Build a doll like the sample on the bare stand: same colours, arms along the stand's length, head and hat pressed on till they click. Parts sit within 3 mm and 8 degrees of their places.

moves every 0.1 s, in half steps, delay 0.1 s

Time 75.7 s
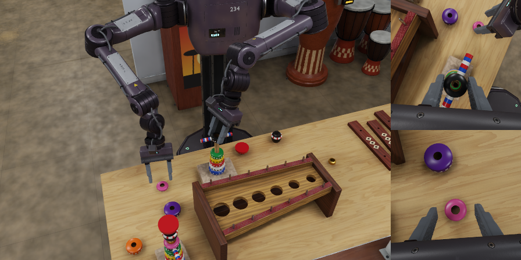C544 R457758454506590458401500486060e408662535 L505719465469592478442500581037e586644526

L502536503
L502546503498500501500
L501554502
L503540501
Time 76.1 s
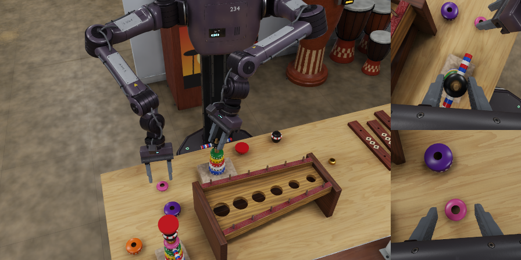C544 R457758454506590457401500486060e408662535 L505729465468592478442500581037e586650525

L501520502500500500518
hold
L501500502
hold
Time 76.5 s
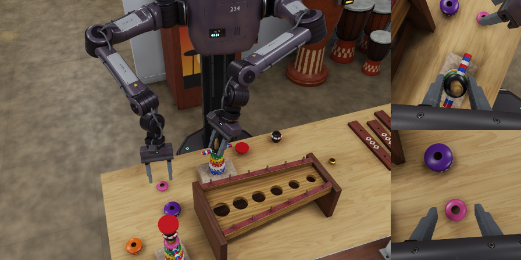C544 R457758454506590457401500486060e408662535 L505734465468592478442500581037e586651524

hold
hold
hold
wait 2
R503520498 L525488515
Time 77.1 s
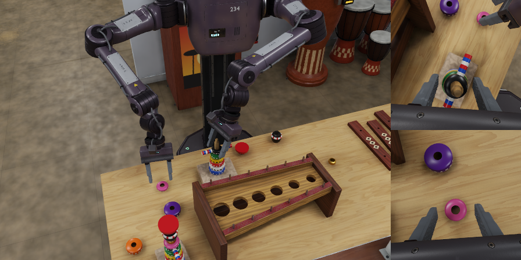C544 R457758454506590457401500486060e408662535 L505734465468592478442500581055e586651524

R504540492 L552478527500498500500
R505538494 L577478532500492500500
R503524498500502500470 L594484531500484500491
R501512502 L603492527498476501500
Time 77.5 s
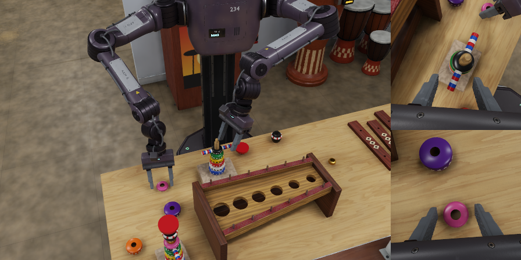C544 R457765452506590458401500486060e411665533 L518730470470592476438500579055e597649527

L605500523498470501500e579498538
L603508517500468500500
L604512514500468500500
L604516511500468500500
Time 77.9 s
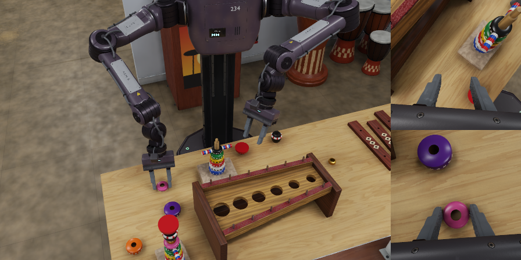C544 R457766452506590458401500487043e411666532 L541731474475592469422500563046e615649536

L605520508500468500500
L605522508500468500500
L603524509499468498500
L601526506499466498500e537510540
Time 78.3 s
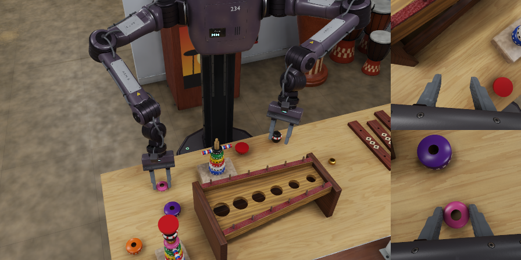C544 R457766452506590458401500487042e411666532 L564735475483592463409500541046e629652547

L602528503498466501500
L602530503498468501500
L603536505500468500500
L599536503499468498500
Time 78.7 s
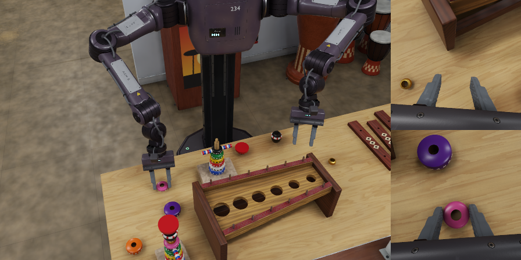C544 R457766452506590458401500487042e411666532 L586742476493591460402500517046e638656557

L597538504497468499500
L593542502498468501500
L586544502500470500500e506512508
L562540502499480498500
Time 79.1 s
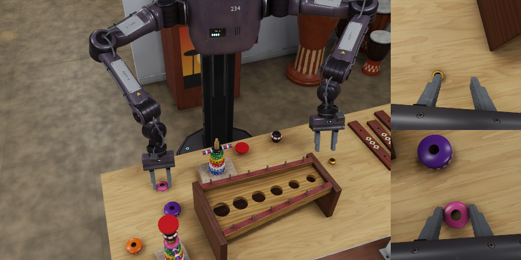C544 R457766452506590458401500487042e411666532 L608752476503591459400500493046e643661564

L534534501499490498500
L517520503500496500500
L504504502
hold
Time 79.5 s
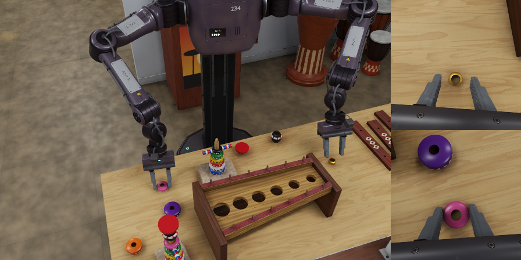C544 R457766452506590458401500487042e411666532 L615758476506591459401500485046e643662565

hold
hold
hold
L498498501
hold
L498498501
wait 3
R505472504
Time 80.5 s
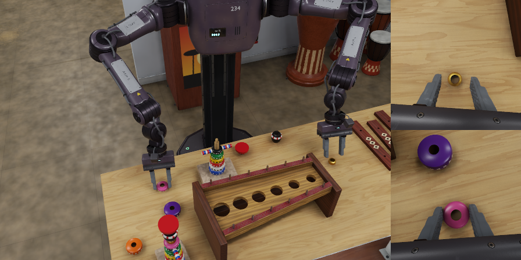C544 R457766452506590458401500487042e411666532 L615758476506591459401500486046e643662565

R511442505500498500500
R523420509
R537412511
R545410513501498502500 L499498503
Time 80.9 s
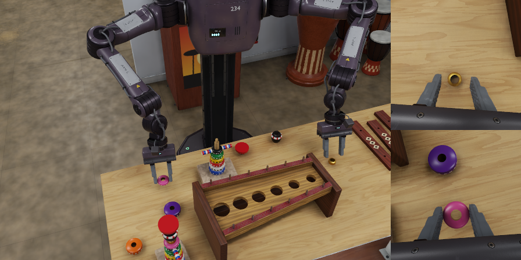C544 R460756453506590458401500486042e410662534 L614758476506591459401500486046e643662565

R551412514
R556414515500498500500e521462485
R562418516
R566424518500498500500
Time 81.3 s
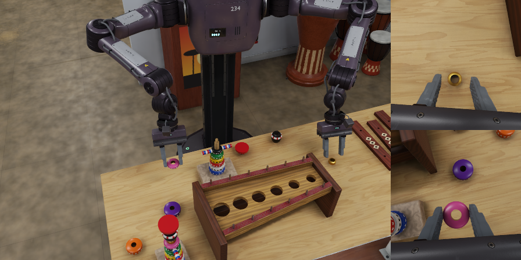C544 R471736456506590458401500485042e412654532 L614758476506591459401500486046e643663565

R570428520
R575434521500498500500
R581444522
R583460523500498500500
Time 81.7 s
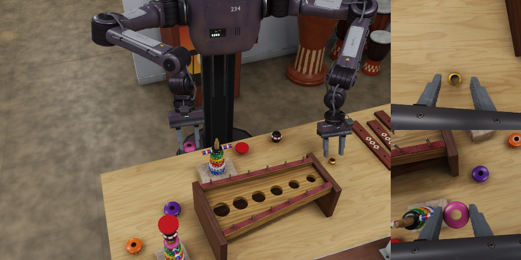C544 R487720459507590458401500483042e420647528 L614758476506591459401500486046e643663565

R582476521e563478469
R568494519e555486474
R546508514
R520510508
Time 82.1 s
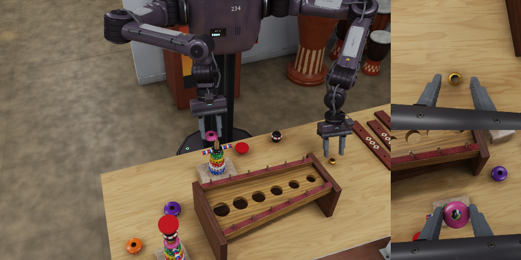C544 R504715464507590458402499482042e432642522 L615758476506591459401500486046e643662565

R502502503
R497498502
hold
R499500503
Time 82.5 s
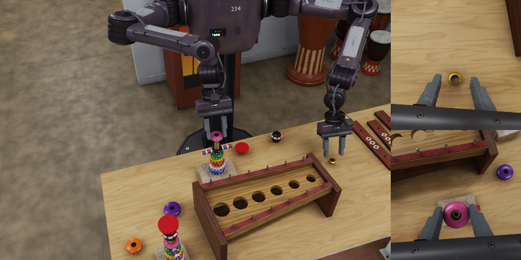C544 R507716464507590458402500482042e434643520 L614758476506591459401500486046e643662565

R499506503
R498514504
R497522502
R497526502
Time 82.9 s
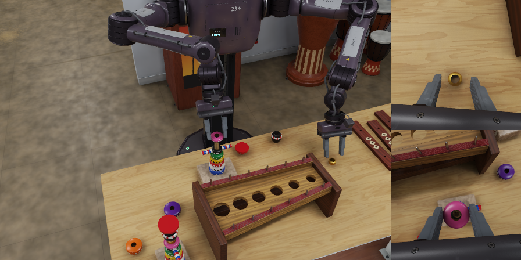C544 R508718465507590458402500482042e434644520 L615758476506591459401500486046e643662565

R497530502
R499530503
R498528501
R497524502
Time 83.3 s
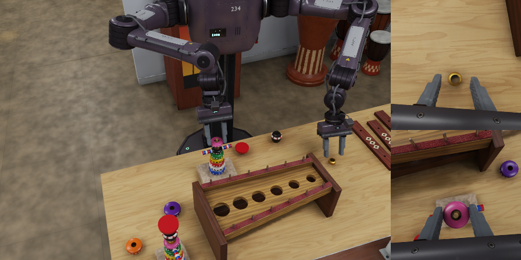C544 R507724465507590458402500482042e434647519 L615758476506591459401500486046e643663565

R497518502
R498512504500500500518
R499506503
hold
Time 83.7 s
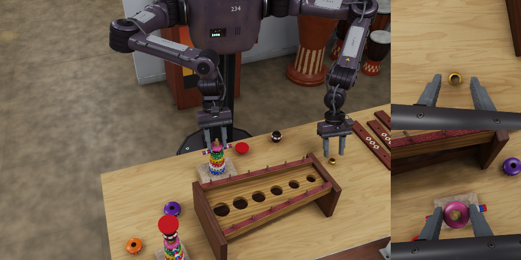C544 R507729465507590458402500482042e435649519 L615758476506591459401500486046e643663565

hold
hold
hold
hold
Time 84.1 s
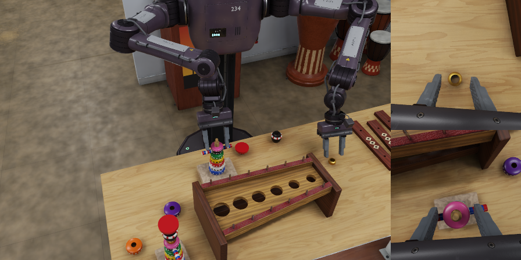C544 R507729465507590458402500482060e435649518 L615758476506591459401500486046e643663565

R497498502
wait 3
R489486522500502500500 L499520496
R474476544499504498500 L500540490
R448480548497506499500 L500538493
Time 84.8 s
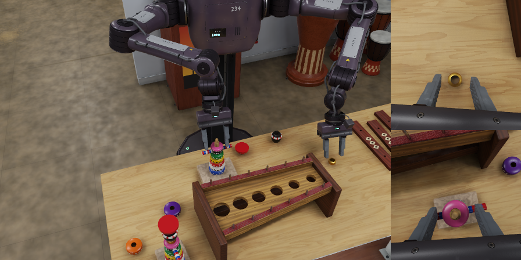C544 R507728466507591458401500483060e434649519 L615760476506591459401500485046e643663564

R419492538498508501500e436498537 L498524497499500498468
R408508517497510499500e432508542 L497512499
R404524498497510499500e437516543
R407532481498510501500
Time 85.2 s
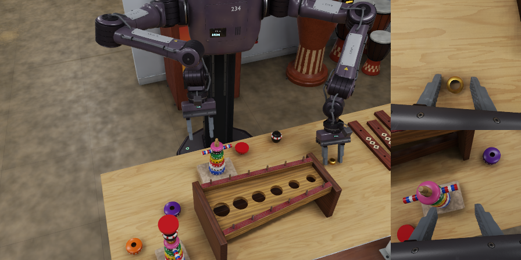C544 R492727474505590456401500489060e420649527 L615766474506591459401500486046e641666561

R411534473500510500500
R414538469497510499500
R414540467497508499500
R417538464497508499500
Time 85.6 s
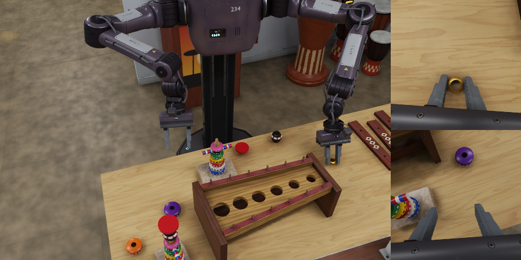C544 R472735468502589454400500496060e409654536 L615766474506591459401500486027e641666561

R426536466497508499500
R445530472498506501500
R462520480
R482510491
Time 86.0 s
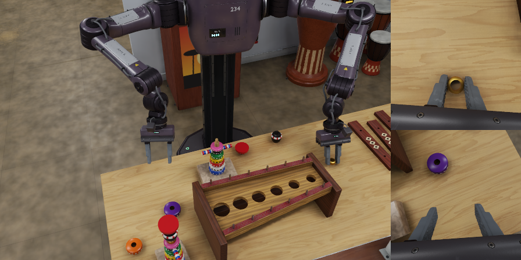C544 R456743460499588453400500502060e404659541 L615766474507591459401501486027e641666561

R494502499
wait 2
L499498503
hold
R501498502
hold
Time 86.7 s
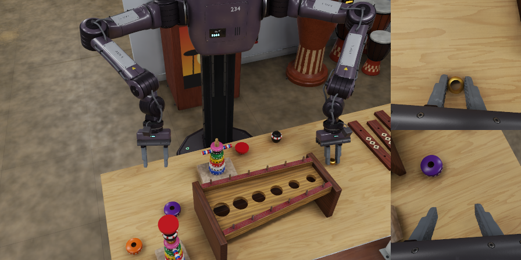C544 R454744459499588453400500502060e403659541 L615766474506591459401500486027e641666562

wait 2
L483472500
L462448497498504501500e493476490
R499498503 L437434497500508500500e488472479
L420432496500510500500e482476471
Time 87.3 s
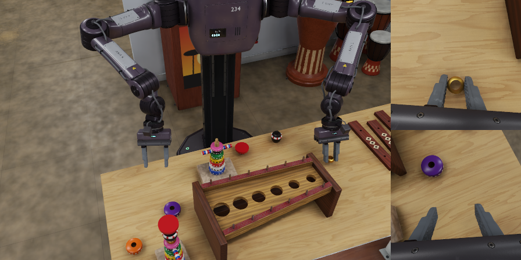C544 R454744459499588453400499502060e404659541 L611761474506591458401500487027e641663561

L411434493500512500500
L408440493500512500500
L405444495500512500500
L403446493500512500500
